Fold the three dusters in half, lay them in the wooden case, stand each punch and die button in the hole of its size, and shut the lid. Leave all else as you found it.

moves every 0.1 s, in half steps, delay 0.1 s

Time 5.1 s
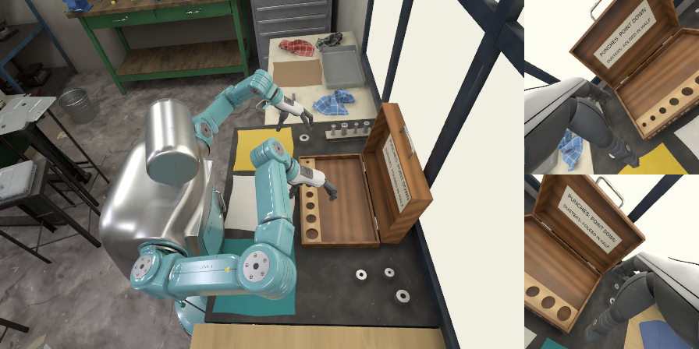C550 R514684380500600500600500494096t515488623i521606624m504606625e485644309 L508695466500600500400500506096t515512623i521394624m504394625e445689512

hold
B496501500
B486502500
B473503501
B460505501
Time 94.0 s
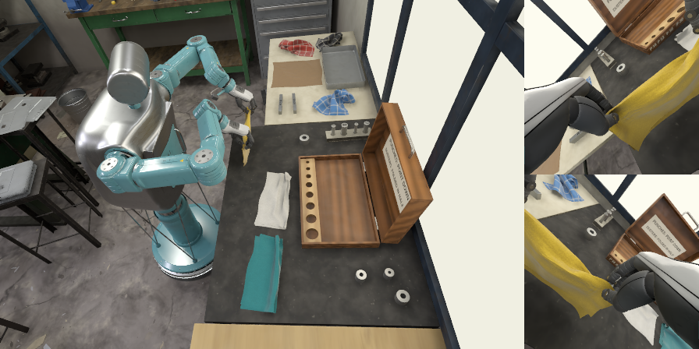C550 R456717472500600500600500494000t519547620i525561626m504560625e441666400 L459717523500600500400500506000t516449619i517438625m504444622e407672593

R504504499 L504504499
R510508501 L509510499
R516516499 L514516500e507498496
R519520500 L519520500
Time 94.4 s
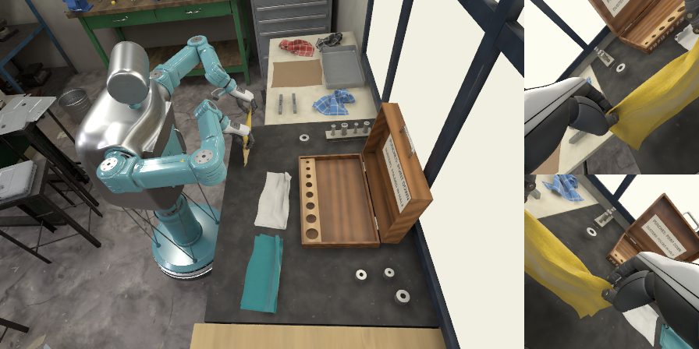C550 R457718472500600500600500494000t519547620i525561626m504560625e441666400 L460718522500600500400500506000t516449619i517438625m504444622e408672593

R526522500 L526522500
R531522499 L531524499
R534522497 L534522497
R534522497 L534520497
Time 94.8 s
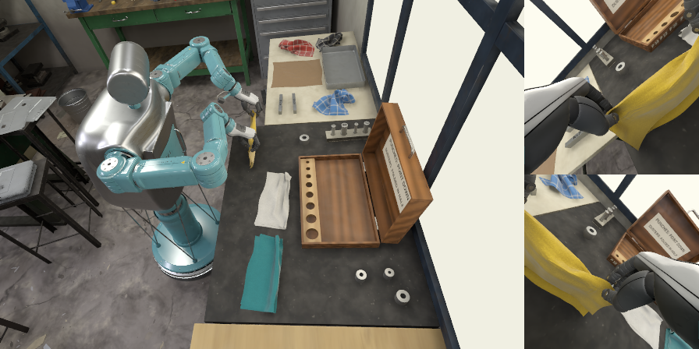C550 R462722472500600500600500494000t519547620i525561626m504560625e441668400 L465722522500600500400500507000t516449619i517438625m504444622e410673591

R537518498 L535518499
R537518498 L535518499
R535520499 L537520498
R534522497 L535522499
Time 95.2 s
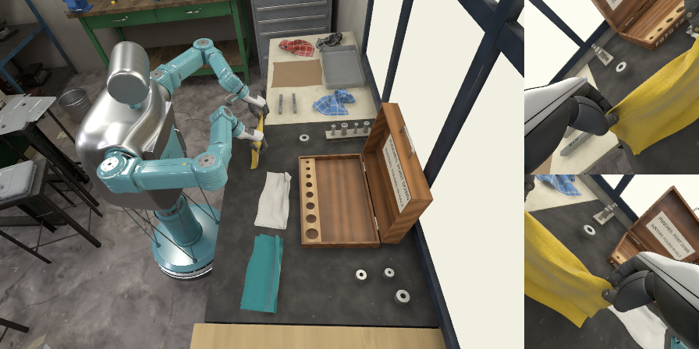C550 R469726471500600500600500494000t519547620i525561626m504560625e441670399 L472727522499600500400499507000t516449619i517438625m504444622e414675589

R532522498 L532522498
R532524498 L532524498
R532526498 L532526498
R532526498 L532526498
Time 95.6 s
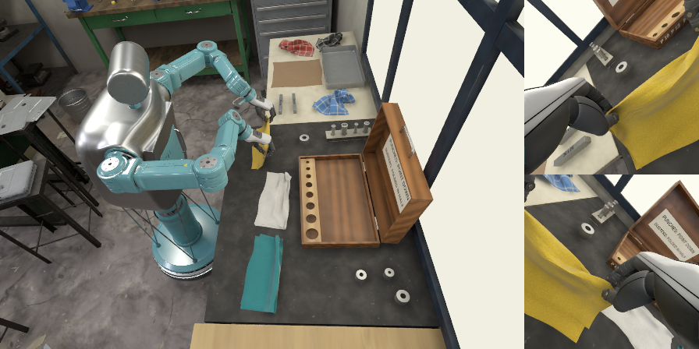C550 R476731471500600500600500494000t519547620i525561626m504560625e441673400 L480731521499600500400499507000t516449619i517438625m504444622e418677586

R531526499 L529526498
R529528498 L529526498
R528528499 L528528499e516502487
R528528499 L528528499e516504487
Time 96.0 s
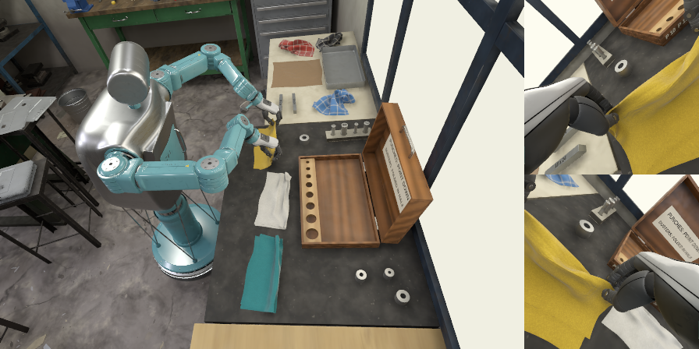C550 R483737470500600500600500494000t519547620i525561626m504560625e441676401 L486737521500600500400500507000t516449619i517438625m504444622e421680583

R525526498 L525526498
R521524499 L521524499
R514518500 L516518499
R511512498 L510512501
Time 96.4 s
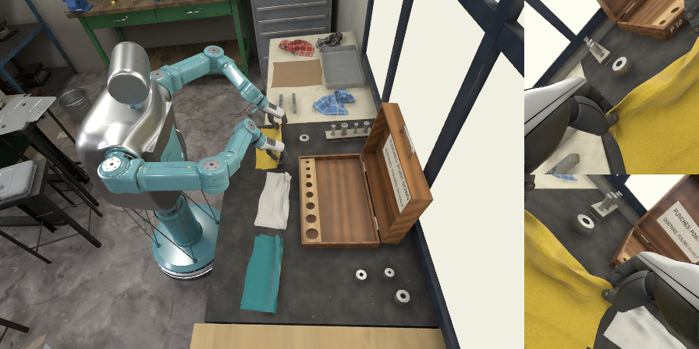C550 R488743470500600500600500494000t519547620i525561626m504560625e441679403 L491743521499600500400499507000t516449619i517438625m504444622e424681581

R506506498 L504506499
hold
hold
hold
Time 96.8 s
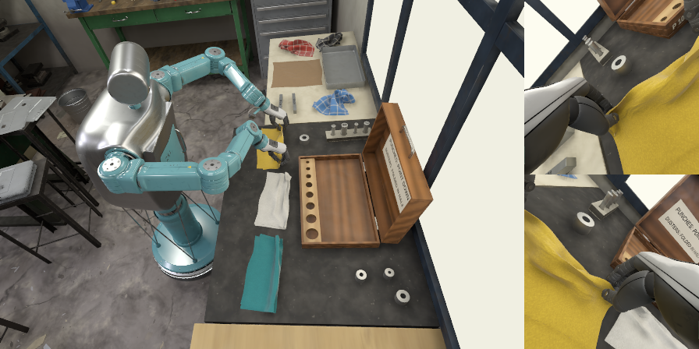C550 R490744470500600500600500494000t519547620i525561626m504560625e441680403 L493744521500600500400500507000t516449619i517438625m504444622e425682580

R502500499500502500500t501524487i495477489m500488494 L503500501500498500500t503481489i503524490m501506498
R504500499t499510496i496486495m500493497 L507500500t501495497i503515495m500501500
R506500501t497488503i496500499m500504500 L509498499t499517504i502502499m500492502
R506500501t498485504i495501500m500502500 L507498500t498519505i503501500m500494502
R504498499499500498500t499477504i497507500m501508500 L504496499501500497500t497526505i502495500m500489502
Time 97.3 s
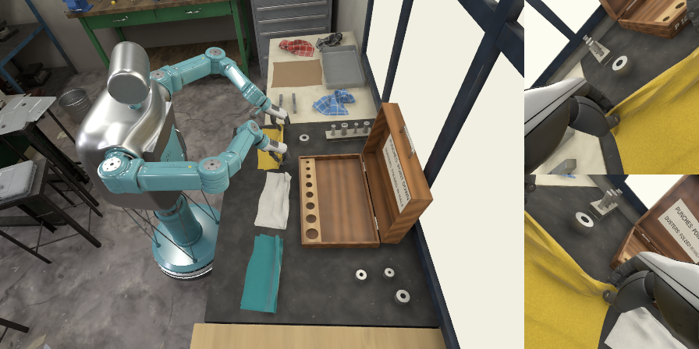C550 R491744470500600500600500493002t516543622i523559625m504561625e441680404 L494744520500600500400500506001t517456621i519440624m504441624e425682579

R504498499499500496500t499489502i499504500m500502500 L504496499499500496500t499512502i502496501m500497501
R503496501499500496500t500491500i500507500m500506500 L503498501499500496500t500509501i500493501m500494501
R500498500499500496500t500499500i500502500m500502500 L500500500499500496500t500501500i500498500m500499500
R497498499499500496500t500494500i500507500m500507500 L497500499501500494500t500506500i500493500m500493500
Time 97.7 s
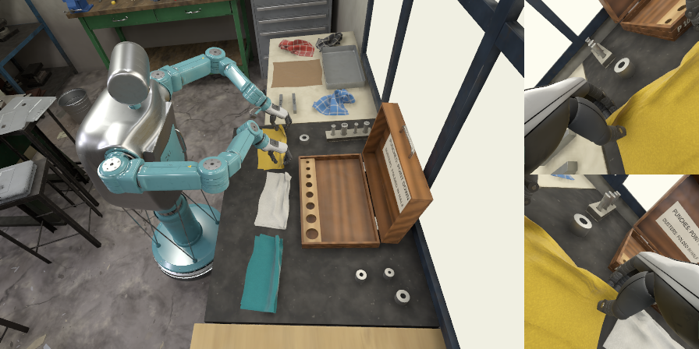C550 R492744470502600500600498493024t515527624i521566625m504566625e441680404 L495744521502600500400502506025t515474625i521433625m504433625e425682580

R496500501499500496500t500498500i500502500m500502500 L496500501499500496500t500501500i500499500m500499500
R496500501499500496500t500493500i500507500m500507500 L494500502499500496500t500506500i500494500m500494500
R496502501499500496500t500498500i500502500m500502500 L494502502499500496500t500502500i500498500m500498500
R494504499t500493500i500507500m500507500 L494504502t500507500i500493500m500493500
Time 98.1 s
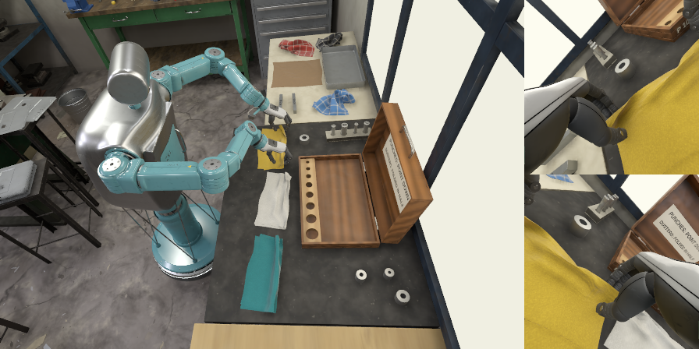C550 R491744470506600499600494493035t515522624i521572625m504572625e441680403 L494744521506600500400506506034t515478625i521428625m504429625e424683580

R496508501t500489500i500511500m500510500 L494508499t500511500i500489500m500489500
R496510501t500488500i500512500m500512500 L497510499t500512500i500488500m500488500
R496510501 L497510499
R497506499
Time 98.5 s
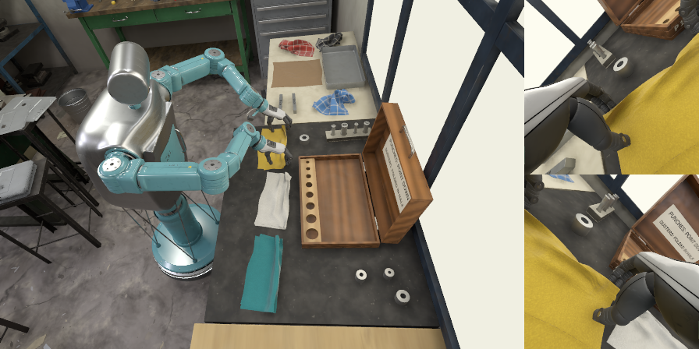C550 R490745470506600499600494493057t515511624i521583625m504583625e441681403 L493745521507600500400507506057t515489625i521417625m504417625e423684581

R500504500
L500502500
hold
L500500500
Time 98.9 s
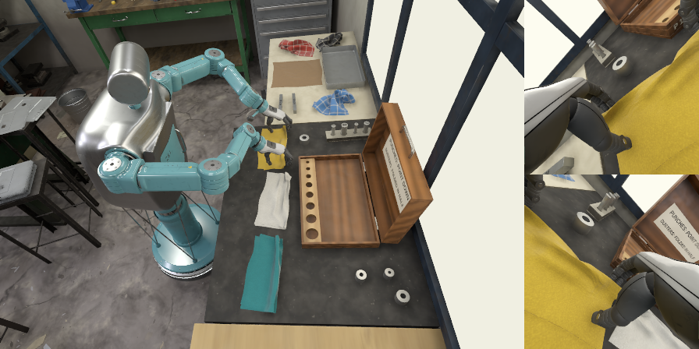C550 R490746470506600499600494493061t515509624i521585625m504585625e440682403 L493746521507600500400507506061t515491625i521415625m504415625e423684581

hold
R500502500 L500502500
R500504500 L500504500
R500506500 L500506500
R500506500 L502506499
L502506499
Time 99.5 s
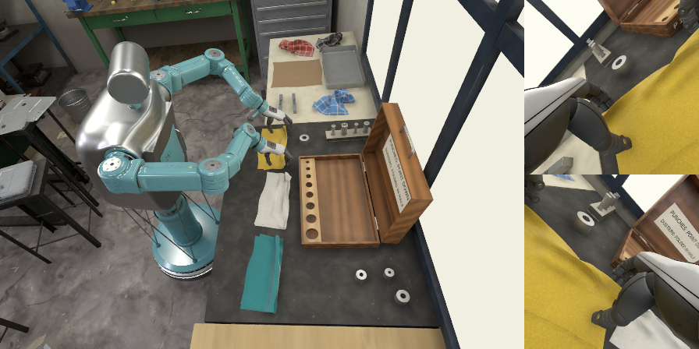C550 R490746470506600499600494493061t515509624i521585625m504585625e440682403 L493746521507600500400507506061t515491625i521415625m504415625e423684581

L500508500
Lt501500500
R500506500t501497500i500502500m500502500 L499506503t501501500m500499500
R498506501 Lt502501500
R497506502t501496500i500502500m500502500 Li500499500
R494506502t501494500i500503500m500503500 Lt501501500
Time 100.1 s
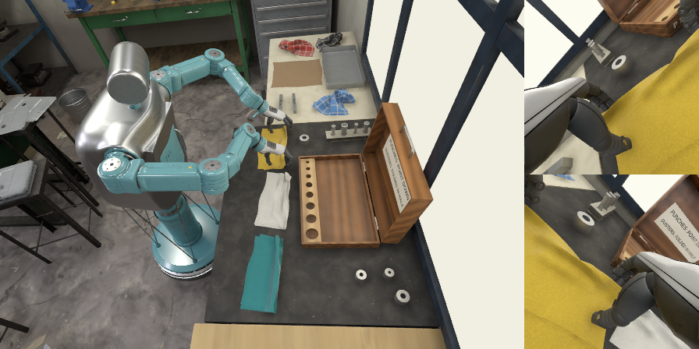C550 R490746470506600499600494493063t515508624i521586625m504587625e440682404 L493746521506600500400506506062t515492624i521415625m504414625e423684581

R494506502i500502500m500502500 L498504501t501502500i500499500m500499500
R494506502t501490500i500504500m500503500
R492506503t501491500i500501500m500501500 L498506501i500499500
R492506503t501488499i500504500m500504500 L497506502t501503500
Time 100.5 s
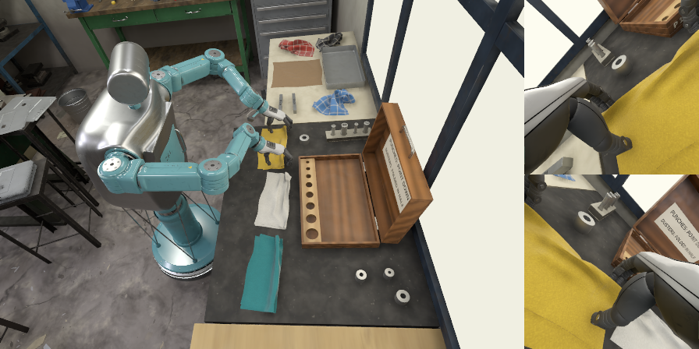C550 R489746470506600499600494493067t515506624i521589625m504589625e440682403 L493746521506600500400506506063t515492624i521414625m504414625e423684581

R492506503i500502500m500503500 Li500499500m500499500
R492506503t501489498i500505500m500505500 Lt501504500
R494506502t500491499 Lt501505500i500499500m500499500
R494506502t500491499i500504500m500504500 L497506502
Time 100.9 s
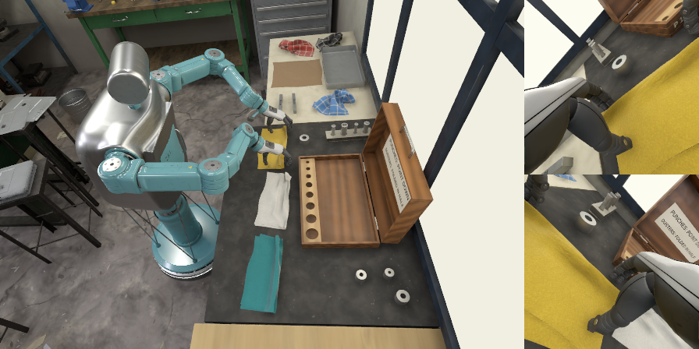C550 R488747471506600499600494493080t516497624i521593625m504593625e440682404 L493746521507600500400507506064t516492624i521413625m504413625e423684581

R492506503 Lt500506500i500499500m500499500
R492506503t500494499i500504500m500504500 L496508501t500506500
Rt500496499 Lt499507500
R497506502
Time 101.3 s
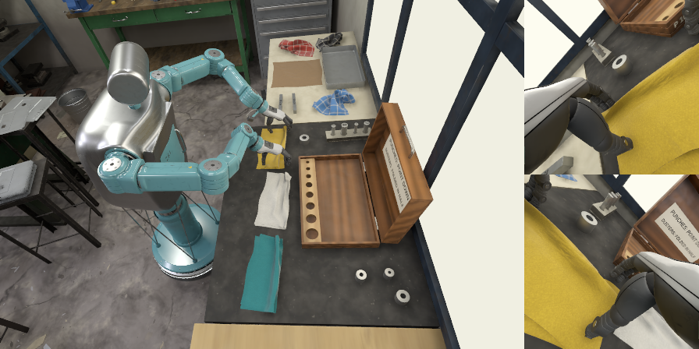C550 R487747471506600499600494493091t515491624i521598625m504598625e440682404 L493746521507600500400507506066t516493624i521412625m504412625e423684581

R497506502t501498500
Rt501499500 L497508502
Rt501500500
Ri500499500m500499500 Lt500505500
R498498501t501504501i500498500 L498500501
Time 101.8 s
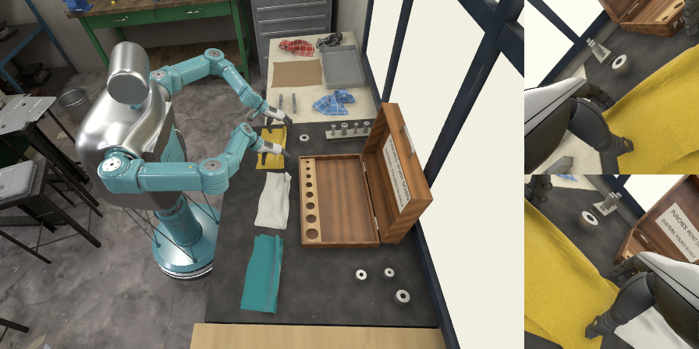C550 R487747471506600499600494493093t515491624i521600625m504599625e440682404 L493746521507600500400507506068t515495625i521412625m504412625e423684581

R500484500502498499500t501509502i499495501m500497500 L498488501501502502500m500501500
R503476501500498500500t500507500i500495500m500495500 L503478501501502502500t500498500i500504500m500504500
R503476501499500503500t500505500i500495500m500495500 L506476498499500503500
R504484499501500504500t500507499m500495500 L508484497501500504500t500490500i500505500m500505500
